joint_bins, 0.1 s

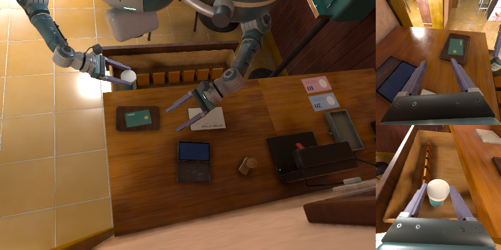R joints 9 37 -50 104 -92 61 -82, 158 2 869, -28 79 -55, 94 33 0, 58. L joints -29 56 9 114 99 -41 122, 319 221 953, 55 -63 -55, -75 -66 0, 64. Torso joints 629. Camera 630 211 1667, -39 7 -92, -21 96 17

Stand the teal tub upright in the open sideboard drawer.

127 125 127 119 129 127 121 166 128 128 128 128 128 128 128 203 128
